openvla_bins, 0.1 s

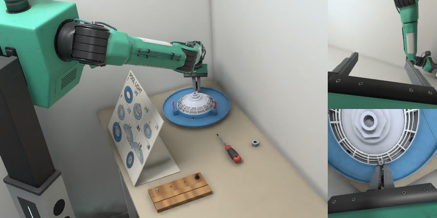R 160 -102 2100, 11 81 57, -98 1 18, 7. L -213 -264 1788, 92 -37 -10, 37 75 55, 110. Base. Camera 1202, -10 -81 -58

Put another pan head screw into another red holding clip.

128 128 128 128 128 128 1 128 128 128 128 128 128 255 128 128 128
